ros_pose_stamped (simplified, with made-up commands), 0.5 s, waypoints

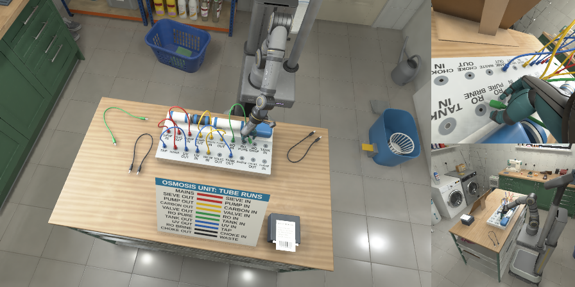R 457 -36 73, 8 26 -96, 51 -84 -19, 17, tips 13 18 105, 13 60 105, 6 36 62. Base. Camera 1066 -134 1191, -45 -5 -89, -14 99 2
pose: {position: {x: 0.4574, y: -0.0356, z: 0.0725}, orientation: {x: -0.957, y: -0.257, z: -0.072, w: 0.117}}
gripper: {position: 0.0172}
thumb: {thumb_x: 0.0126, thumb_y: 0.0184, thumb_z: 0.1047}
index: {index_x: 0.0127, index_y: 0.0604, index_z: 0.1051}
middle: {middle_x: 0.0056, middle_y: 0.0360, middle_z: 0.0617}
base: {forward: 0.0000, left: 0.0000, turn_left: 0.000}

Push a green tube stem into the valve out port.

pose: {position: {x: 0.4565, y: -0.0358, z: 0.0728}, orientation: {x: -0.957, y: -0.255, z: -0.069, w: 0.118}}
gripper: {position: 0.0048}
thumb: {thumb_x: 0.0128, thumb_y: 0.0282, thumb_z: 0.1047}
index: {index_x: 0.0128, index_y: 0.0534, index_z: 0.1051}
middle: {middle_x: 0.0056, middle_y: 0.0361, middle_z: 0.0619}
base: {forward: 0.0000, left: -0.0003, turn_left: 0.000}
